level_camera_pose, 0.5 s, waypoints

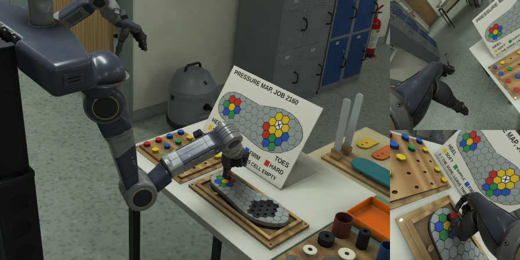R 166 944 1390, 0 100 0, 36 0 93, 8, tips 18 30 107, 20 62 109, 7 45 63, -10 42 56, -22 42 51. L -192 676 1750, 0 100 0, -76 0 -64, 96, tips 15 12 123, 21 -106 124, 4 -106 125, -13 -107 122, -28 -104 102. Base. Camera 1846, 3 49 87, 100 -6 0
R541736597500600500536500593008t500500500i500500500m500500500r500500500l500500500 L452669688500600500424500436096t500500500i500500500m500500500r500500500l500500500 B500500500

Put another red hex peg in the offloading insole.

R542738597499600500539501592000t502511494i501487493r500501499l501499501
